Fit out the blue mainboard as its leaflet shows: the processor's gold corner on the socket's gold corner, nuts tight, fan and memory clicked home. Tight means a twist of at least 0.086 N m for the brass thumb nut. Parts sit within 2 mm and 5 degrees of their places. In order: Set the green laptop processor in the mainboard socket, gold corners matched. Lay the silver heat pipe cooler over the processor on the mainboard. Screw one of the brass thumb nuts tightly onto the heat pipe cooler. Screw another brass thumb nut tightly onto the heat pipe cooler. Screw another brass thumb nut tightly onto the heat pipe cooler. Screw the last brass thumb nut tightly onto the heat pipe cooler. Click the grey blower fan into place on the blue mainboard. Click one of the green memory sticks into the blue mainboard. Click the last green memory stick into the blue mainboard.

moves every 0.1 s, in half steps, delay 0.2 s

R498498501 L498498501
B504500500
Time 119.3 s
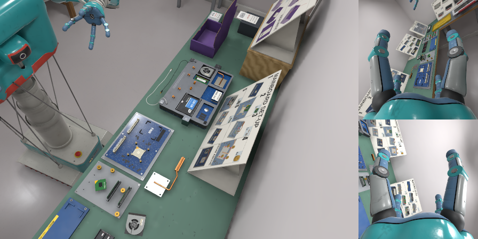C556 R406600330600507503506457410126t500427623i572500623m500572623r428500623e321654300 L431635436493507400400496507126t500573623i573500623m500427623r427500623e428671549

B513500500
B525500500
B537500500
B548500500
L502498499 B555500500
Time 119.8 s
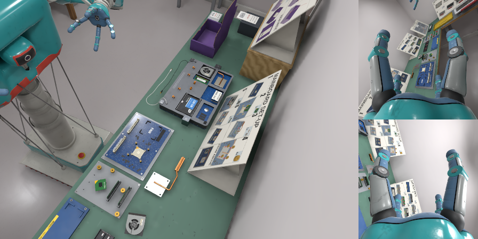C556 R413599327600506503506457410126t500427623i572500623m500572623r428500623e327654298 L438634433493507400400496507126t500573623i573500623m500427623r427500623e433671547

B559500499
B562500499
B561500499
B556500499
B549500499
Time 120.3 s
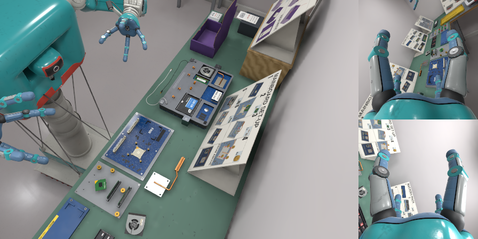C556 R443600315600507503506457410126t500427623i572500623m500572623r428500623e355654287 L468635421493507400400496507126t500573623i573500623m500427623r427500623e461671535

B540500499
B528500499
B515500499
hold
hold
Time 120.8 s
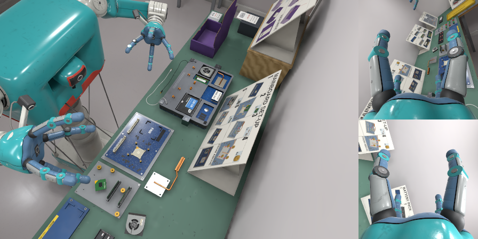C556 R463600306600507503506457410126t500427623i572500623m500572623r428500623e376654278 L488635412493507400400495507126t500573623i573500623m500427623r427500623e483671526

hold
hold
hold
hold
hold
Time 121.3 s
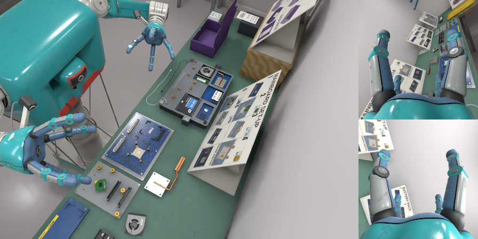C556 R463600306600507503506457410126t500427623i572500623m500572623r428500623e378654277 L488635412493507400400495507126t500573623i573500623m500427623r427500623e485671525

hold
E498503
E486520
E468547
E453569
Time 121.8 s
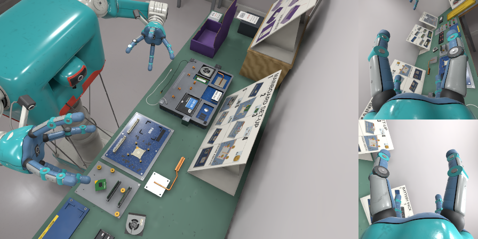C556 R463600306600507503506457410126t500427623i572500623m500572623r428500623e377654277 L488635413493507400400496507126t500573623i573500623m500427623r427500623e485671525

E451573
E464553
hold
hold
hold
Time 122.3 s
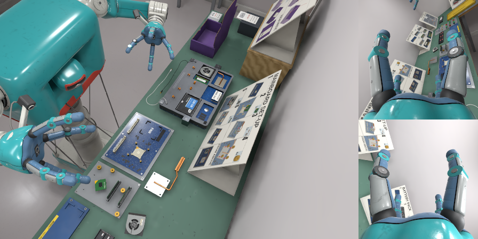C556 R463600306600507503506457410126t500427623i572500623m500572623r428500623e377654277 L488635413493507400400496507126t500573623i573500623m500427623r427500623e485671525

hold
hold
hold
R513524510503498511500t500502500i498500500m500498500r502500500 L504498513
R527556521507496524500t500511500i489500500m500489500r511500500 L510498530
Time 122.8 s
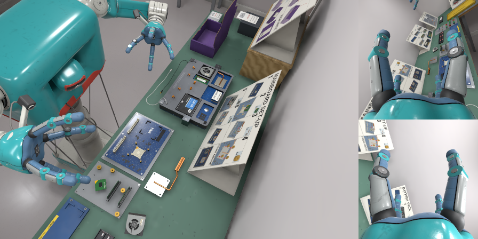C556 R463600306600507503506457410126t500427623i572500623m500572623r428500623e377654277 L488635413493507400400496507126t500573623i573500623m500427623r427500623e485671525

R532580530510494535500t500512500i488500500m500488500r512500500 L517498548
R532596535511494542500t500510499i489500499m500489499r511500499 L524496561
R528606537511496545500t500507499i490500499m500490499r510500499e523496503 L527496567
R521610535510498547500t500506500i489500500m500489500r511500500e527502504 L527498569
R511610534508498548500t500505500i488500500m500488500r512500500e527504504 L527498567
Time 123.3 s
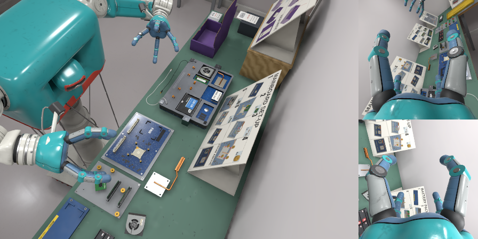C556 R470620313594534509521468408105t500440623i559500623m500559623r441500623e379653277 L492634424493507400400496507126t500573623i573500623m500427623r427500623e479673531

R500610531507500550500t500506500i488500500m500488500r512500500e525504506 L522498559
R491612528506502551500t500507500i488500500m500488500r512500500 L517496542
R483612525504504552500t500508500i488500500m500488500r512500500 L510498527
R470610521500504554500t500509500i488500500m500488500r512500500 L504498513
R462608518497506554500t500509500i489500500m500489500r511500500 L501498504
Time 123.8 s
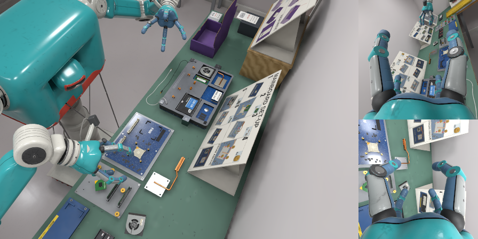C556 R471653322568572513531487406079t500450623i542500623m500542623r458500623e386654278 L499634439493507400400496507126t500573623i573500623m500427623r427500623e470677537

R452604514496508552500t500511500i495500500m500495500r505500500 L500496503
R442600510494508554500t500512500i496500500m500496500r504500500e508510503
R435594503493508552500t500503500e503498500
R436584498489510548500t500507498i485500496m500485496r515500496e501482496
R448570496490508538500t500503500i499500500m500499500r501500500e500490497
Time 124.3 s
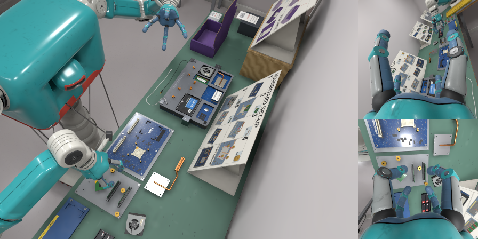C556 R457683326525597507528500404053t500465623i531500623m500531623r469500623e391657280 L499634440493507400400496507126t500573623i573500623m500427623r427500623e470678537

R462556496494504525500t500508498i491500497m500491497r509500497e499506501
R479542499497502514500t500517495i482500492m500482492r518500492
R493526499t500501501i505500501m500505501r495500501
R500514500i510500503m500510503r490500503
R499508501
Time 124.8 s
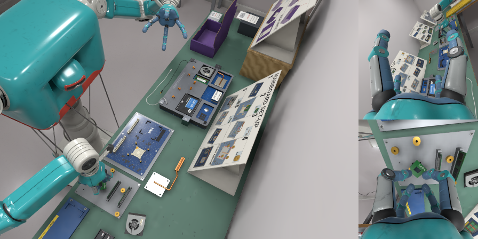C556 R446700325499600500523500403025t500478620i516500618m500516618r484500618e391656280 L499634440493507400400496507126t500573623i573500623m500427623r427500623e470678537

R499504501
hold
hold
hold
hold
hold
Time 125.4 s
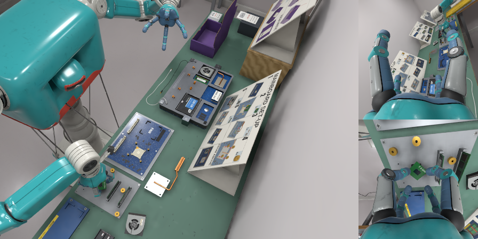C556 R446702325500600500523500403045t500471623i529500623m500529623r471500623e390658280 L499634440493507400400496507126t500573623i573500623m500427623r427500623e470678537

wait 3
R500496500 L497496500
R500494500
hold
hold
R499498501
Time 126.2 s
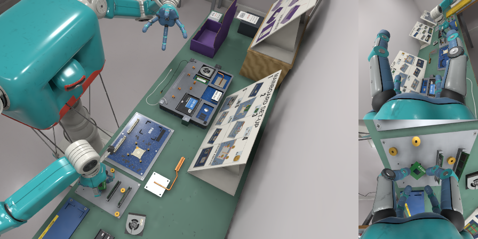C556 R447701325500600500523500403045t500471623i529500623m500529623r471500623e390657280 L499634440493507400400496507126t500573623i573500623m500427623r427500623e470677537

R499500501
R499508504
R497518508500498500500
R496526507500496500500
R499526504
R499522501
R499520501
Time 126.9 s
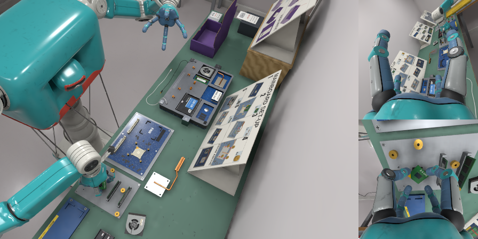C556 R446705326500600500525500403045t500471623i529500623m500529623r471500623e390660280 L499634440493507400400496507126t500573623i573500623m500427623r427500623e470677537

R499512501
R500504500
hold
hold
Rt500505500i496500500m500496500r504500500
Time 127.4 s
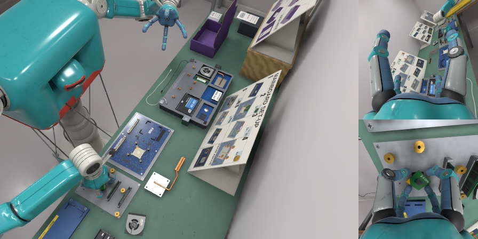C556 R446710327500600500525500403045t500471623i529500623m500529623r471500623e390662281 L499634440493507400400496507126t500573623i573500623m500427623r427500623e470677537

hold
Rt500506500i495500500m500495500r505500500
Rt500501500i495500500m500495500r505500500
Ri495500500m500495500r505500500
Ri495500500m500495500r505500500
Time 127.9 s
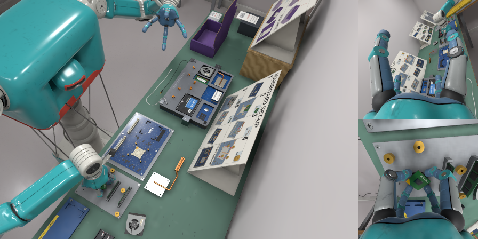C556 R446710327500600500525500403038t500475624i525500623m500526623r474500623e390662281 L499634440493507400400496507126t500573623i573500623m500427623r427500623e470677537

Rt500504499i498500499m500498499r503500499
Rt500505498i497500498r503500498
R499496501
R500486500t500504499m500498499
R499476499t500503499m500497499
R497474500r504500499
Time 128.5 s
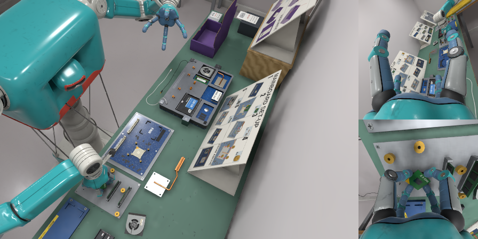C556 R446710327500600500525500403035t500476623i524500623m500524623r476500623e390662281 L499634440493507400400496507126t500573623i573500623m500427623r427500623e470677537

R499478501
R499486501
hold
hold
R500498500
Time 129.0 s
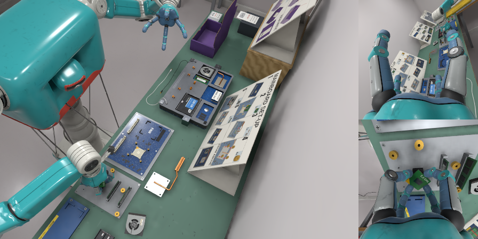C556 R446705327500600500525500403035t500476623i524500623m500524623r476500623e390660280 L499634440493507400400496507126t500573623i573500623m500427623r427500623e470677537

R500496500
R500486500
R500474503500502500500
R511462514500514500500e525474500
R527458530500528500500e549466507
R548466551500536500500e573472520
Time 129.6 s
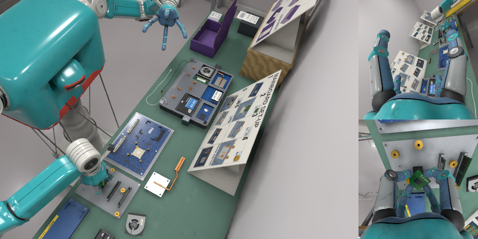C556 R447701327499600500523500403035t500476623i524500623m500524623r476500623e391658280 L499634440493507400400496507126t500573623i573500623m500427623r427500623e470677537

R563478569500540500500e593486537
R571488577500542500500e600480547
R573496577500542500500e595490555
R571504574500540500500
R566512572500540500500
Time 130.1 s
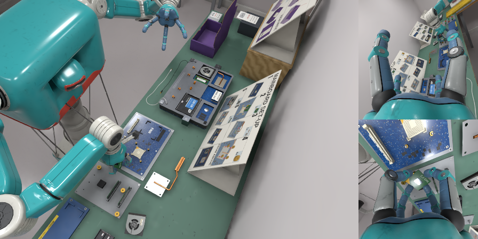C556 R462695343499600500488500401035t500476623i524500623m500524623r476500623e412651287 L499634440493507400400496507126t500573623i573500623m500427623r427500623e470678537

R552530558500540500500
R535542538499534499500
R516538518499520499500i496501499m500495498r503501499
R503526506501508499500
R499514501501502499500
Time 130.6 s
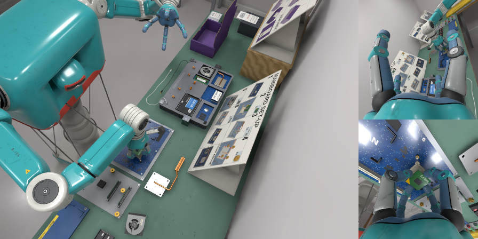C556 R477703358498600500455499411035t500476623i524500623m500524623r476500623e430656302 L499634440493507400400496507126t500573623i573500623m500427623r427500623e470677537

R499506499t500502500i497501499m500497499r504501499
hold
hold
hold
hold
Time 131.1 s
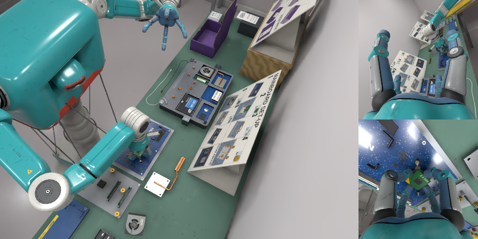C556 R477706358499600501453500412035t500475624i524500623m500523623r476500623e430658303 L499634440493507400400496507126t500573623i573500623m500427623r427500623e470677537

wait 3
R497498500503496497500
R494500500504494496500
R496502501504496496500
R499504501
R500504500
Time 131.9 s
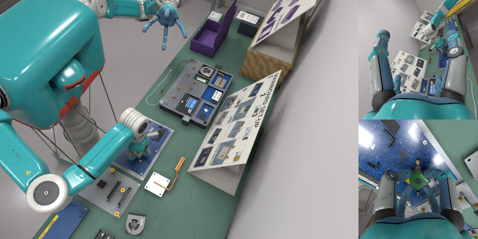C556 R476706358500600502455502411035t500476624i524500623m500524623r476500623e428658302 L499634440493507400400496507126t500573623i573500623m500427623r427500623e470677537

R497504500
R497502500
hold
R500500500
Rt500502499i497501499r503501499
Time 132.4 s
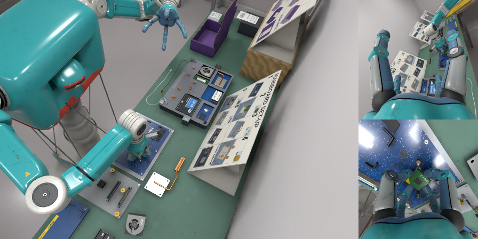C556 R476708358501600503456504410035t500476624i524500623m500524623r476500623e428659302 L499634440493507400400496507126t500573623i573500623m500427623r427500623e470677537

Rt500501500i499500500m500499500r501500500
Rt500499500i501500500m500501500r499500500
Rt500498500i502500500m500503500r498500500
Rt500496500i504500500m500504500r496500500
Rt500495500i505500500m500505500r495500500
Rt500495500i507500501m500507501r494500500
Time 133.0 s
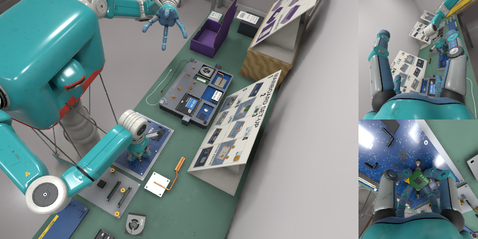C556 R477708358501600503456503410037t500474624i525500623m500525622r475500623e428659302 L499634440493507400400496507126t500573623i573500623m500427623r427500623e470677537

Rt500497499i507500500m500508501r494500500
Rt500499499i507500500m500507501
Rm500507501r499500500
Ri501500500r501500500
Ri497500500
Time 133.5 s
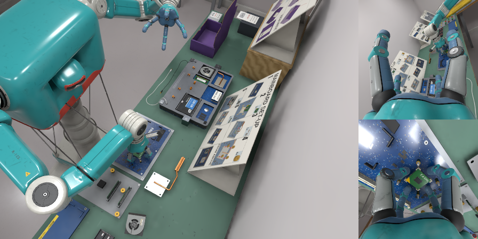C556 R477708358501600503456503410048t500469623i533500623m500530622r468500623e428659302 L499634440493507400400496507126t500573623i573500623m500427623r427500623e470677537

Rm500505501
hold
Rm500504501
R497498500m500504502
R497486500
R500472500t500504500i497500500m500499501r504500500
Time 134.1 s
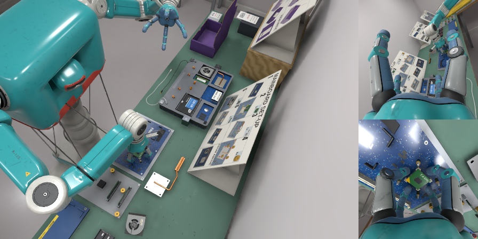C556 R477708358501600503456503410050t500469623i531500623m500532622r469500623e428659302 L499634440493507400400496507126t500573623i573500623m500427623r427500623e470677537

R506452500500496500500i496500500m500488499
R513438499500488500500t500505500m500487499r505500500
R547444490499474499500t500505500i496500500m500493499r505500500
R582462480497458500500t500504500i496500500m500495499r505500500
R599480478497452500500t500503500m500498500
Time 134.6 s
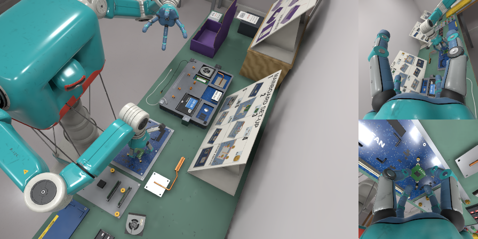C556 R479698358501600503462503407038t500474623i527500623m500525623r473500623e429654302 L499634440493507400400496507126t500573623i573500623m500427623r427500623e470677537

R602490478499450499500t500501500i500500501m500499500r501500500
R600500476499450499500t500502499i498500499m500497499r503500499
R596508478497452497500t500501500i498500500m500499500r501500500
R579526480499454496500t500502499i497500499m500497499r503500499
R557542486499456496500t500501500
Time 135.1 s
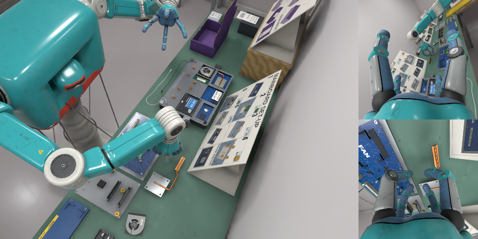C556 R506695351499600501506501400031t500478623i524500623m500522623r478500623e441646315 L499634440493507400400496507126t500573623i573500623m500427623r427500623e470677537

R531540492497470497500t500501500i498500500
R511528497
R500516500i500500501
R497506500t500499501m500502501r498500501
R499500501
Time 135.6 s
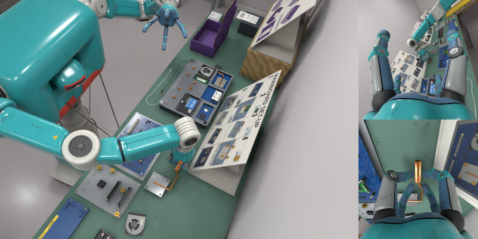C556 R517704348501600500532500405028t500479622i522500622m500520622r480500622e447647328 L499634440493507400400496507126t500573623i573500623m500427623r427500623e470677537

hold
hold
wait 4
R499510501
R497524503
R497528503500498500500
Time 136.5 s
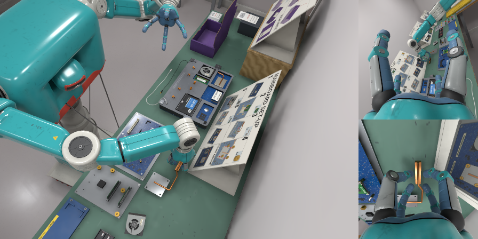C556 R517705348501600500532499405031t500478623i522500623m500522623r478500623e447648328 L499634440493507400400496507126t500573623i573500623m500427623r427500623e470677537

R499522501
R499514501
hold
R499500499
Rt500505500i496500500m500496500r504500500
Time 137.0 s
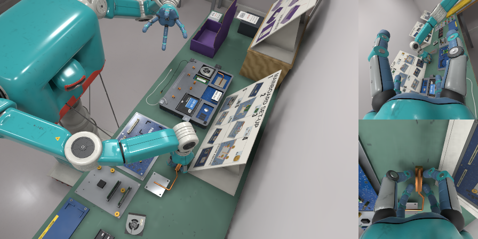C556 R517711349501600500533500405031t500478623i522500623m500522623r478500623e447651329 L499634440493507400400496507126t500573623i573500623m500427623r427500623e470677537

Rt500506500i495500500
R499496501t500506500i495500500m500495500r505500500
Rt500506500i495500500m500495500r505500500
Rt500501500i499500500m500499500r505500500
Rt500502499i498500499m500498499r501500500
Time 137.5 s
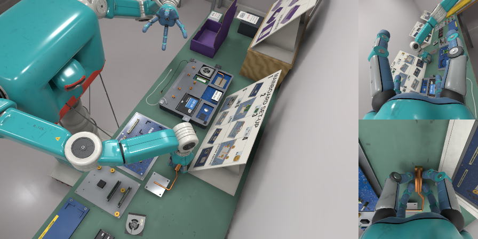C556 R517712349501600500533499405022t500483624i519500624m500519623r482500623e447651329 L499634440493507400400496507126t500573623i573500623m500427623r427500623e470677537

Rt500513493i481500491m500482491r516500492
Rt500524485i467500478m500468478r530500479
R500494500t500530478i460500466m500461467r537500467
R499484501i462500467m500463468r536500468
R499472501
R497466500t500527480r536500469
R497470500
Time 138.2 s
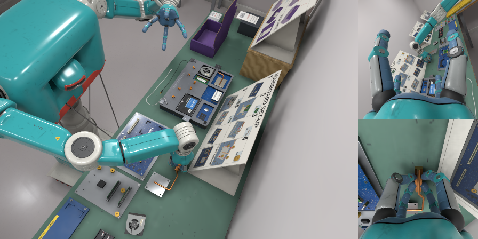C556 R517711349501600500533500406016t500487622i516500623m500516622r485500622e447650329 L499634440493507400400496507126t500573623i573500623m500427623r427500623e470677537

R499482501
R499490501
hold
hold
R499486501
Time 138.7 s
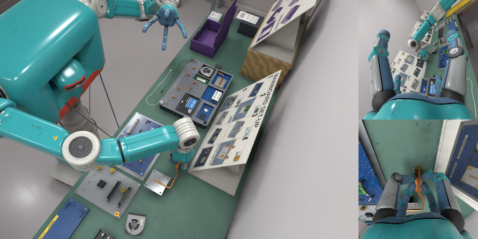C556 R517705349501600500533500405016t500487622i516500623m500516622r485500622e447648328 L499634440493507400400496507126t500573623i573500623m500427623r427500623e470677537

R499474501
R497460503
R493452510
R477456534
R460466559
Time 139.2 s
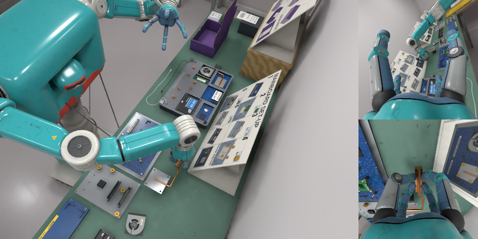C556 R517701349501600500533499406016t500487622i516500623m500516622r485500622e447645327 L499634440493507400400496507126t500573623i573500623m500427623r427500623e470677537

R450482572e494510489
R447494578
R447506580
R450514575
R459526561
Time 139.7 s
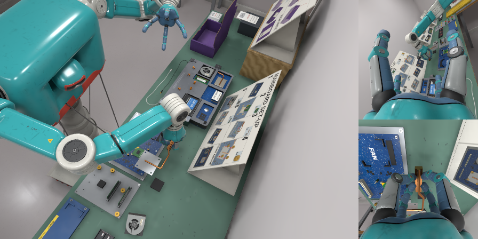C556 R507694365502600500533499405016t500487622i516500623m500516622r485500622e446645324 L499634440493507400400496507126t500573623i573500623m500427623r427500623e470677537

R472534542
R484532521
R494520506
R497510500
hold
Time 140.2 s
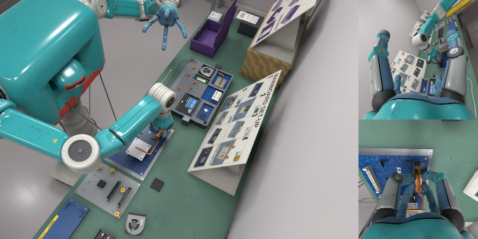C556 R498701379501600500533500405016t500487622i516500623m500516622r485500622e446650326 L499634440493507400400496507126t500573623i573500623m500427623r427500623e470677537

hold
R500498500
hold
hold
hold
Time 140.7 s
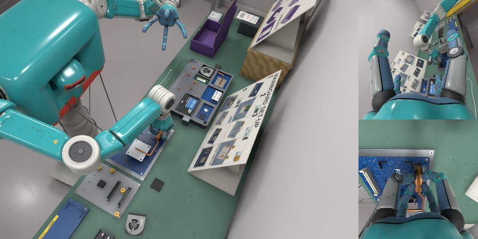C556 R498703379501600500533500405016t500487622i516500623m500516622r485500622e446651326 L499634440493507400400496507126t500573623i573500623m500427623r427500623e470677537

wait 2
R496502501497502500500
R494506503494502500500
R494506503494500500500t500526481r536501468
R497502503
R499500501
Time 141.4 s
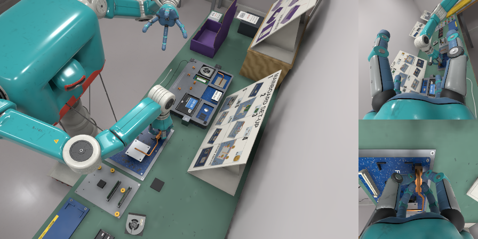C556 R497705379501600498532497405016t500487622i516500623m500516622r485500622e446652327 L499634440493507400400496507126t500573623i573500623m500427623r427500623e470677537

R499500499
R499502499
R500502500
R499502501
R499502501
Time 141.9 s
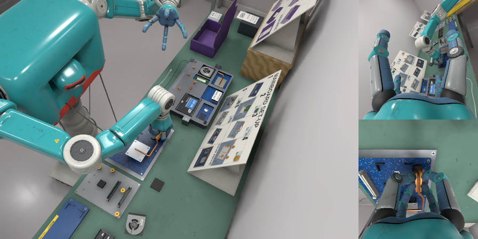C556 R497706379501600497532497405016t500487622i516500623m500516622r485500622e446652327 L499634440493507400400496507126t500573623i573500623m500427623r427500623e470677537

R497502500
R497502500
hold
R500500500t500521487i469501477m501469478r530501477
Rt500507496i488500494m500488494r512500494
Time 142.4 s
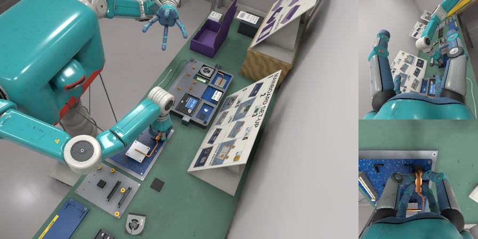C556 R497707379501600497532497405016t500487622i516500623m500516622r485500622e446653327 L499634440493507400400496507126t500573623i573500623m500427623r427500623e470677537

Rt500499500i501500500m500501500r499500500
Rt500498500i502500500m500502500r498500500
Rt500497500i503500500m500503500r497500500
Rt500497500m500502500r497500500
Rt500497500i502500500m500502500r497500500
Rt500497500r497500500
